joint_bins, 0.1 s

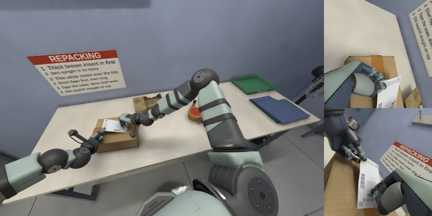R joints 116 25 35 110 -9 27 -50, 552 -19 125, 25 37 -90, 80 44 40, 0, tips 17 37 67, 15 40 104, 5 37 62, -8 34 56. L joints 103 40 61 120 30 44 81, 557 77 148, 67 -73 -16, -39 -52 76, 0, tips 13 -34 104, 20 -44 105, 4 -40 104, -8 -37 46. Torso joints 714. Base. Head -30 46. Camera 125 -40 648, 60 -34 -72, -49 -87 0

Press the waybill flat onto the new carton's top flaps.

128 128 128 128 128 128 128 0 128 128 128 128 128 128 128 128 128 128 128 128 128 128 128 128 128 128 128 0 128 128 128 128 128 128 128 128 128 128 128 128 128 128 128 128 128 128
